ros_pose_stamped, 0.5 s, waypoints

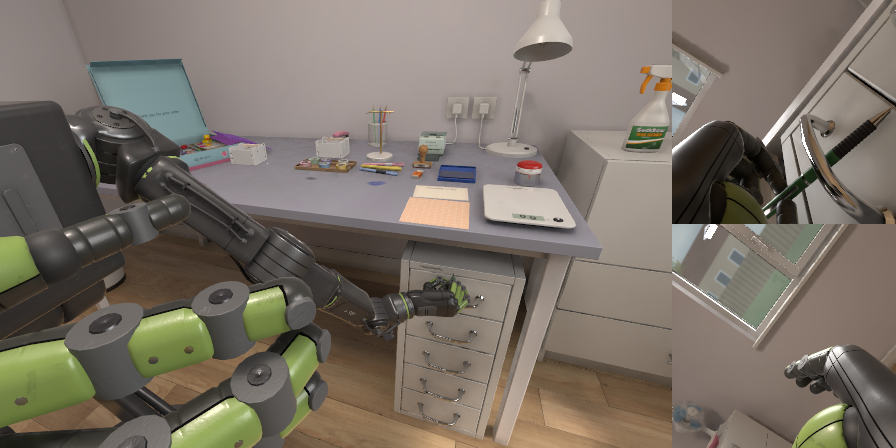R 459 -37 1009, 49 87 6, 87 -49 2, 96, tips 15 -12 123, 21 106 124, 4 106 125, -13 107 122, -28 104 102. L 574 544 599, 33 91 25, -95 32 8, 0, tips 19 -36 106, 19 -55 107, 6 -45 62, -10 -43 56, -22 -42 51. Camera 553 -120 1075, -34 82 -45, 93 36 -5
right_pose: {position: {x: 0.4594, y: -0.0371, z: 1.0085}, orientation: {x: -0.589, y: -0.352, z: -0.631, w: 0.363}}
right_gripper: {position: 0.0960}
right_thumb: {thumb_x: 0.0149, thumb_y: -0.0120, thumb_z: 0.1231}
right_index: {index_x: 0.0211, index_y: 0.1056, index_z: 0.1242}
right_middle: {middle_x: 0.0039, middle_y: 0.1063, middle_z: 0.1253}
right_ring: {ring_x: -0.0126, ring_y: 0.1067, ring_z: 0.1216}
right_little: {little_x: -0.0282, little_y: 0.1043, little_z: 0.1022}
left_pose: {position: {x: 0.5739, y: 0.5440, z: 0.5993}, orientation: {x: -0.333, y: 0.516, z: 0.480, w: 0.627}}
left_gripper: {position: 0.0000}
left_thumb: {thumb_x: 0.0190, thumb_y: -0.0360, thumb_z: 0.1057}
left_index: {index_x: 0.0188, index_y: -0.0551, index_z: 0.1066}
left_middle: {middle_x: 0.0064, middle_y: -0.0454, middle_z: 0.0625}
left_ring: {ring_x: -0.0098, ring_y: -0.0431, ring_z: 0.0559}
left_little: {little_x: -0.0217, little_y: -0.0422, little_z: 0.0508}

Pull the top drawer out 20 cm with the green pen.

right_pose: {position: {x: 0.4594, y: -0.0366, z: 1.0088}, orientation: {x: -0.588, y: -0.352, z: -0.631, w: 0.363}}
left_pose: {position: {x: 0.5760, y: 0.5311, z: 0.5803}, orientation: {x: -0.246, y: 0.506, z: 0.489, w: 0.667}}
left_gripper: {position: 0.0005}
left_thumb: {thumb_x: 0.0198, thumb_y: -0.0445, thumb_z: 0.1020}
left_index: {index_x: 0.0212, index_y: -0.0457, index_z: 0.1008}
left_middle: {middle_x: 0.0064, middle_y: -0.0454, middle_z: 0.0626}
left_ring: {ring_x: -0.0101, ring_y: -0.0435, ring_z: 0.0553}
left_little: {little_x: -0.0213, little_y: -0.0422, little_z: 0.0509}
